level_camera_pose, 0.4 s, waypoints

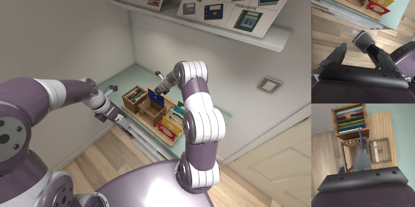R 7 630 612, -39 85 34, 66 0 75, 1. L -169 499 302, 26 96 5, 80 -19 -56, 94. Base. Camera 1710, 0 77 63, 100 0 0
R502658403461585534566500575001 L458625325526596505580481444094 B500500500

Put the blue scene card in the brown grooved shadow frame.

R503672401457582538566500575000 L458625325526596506580481444094
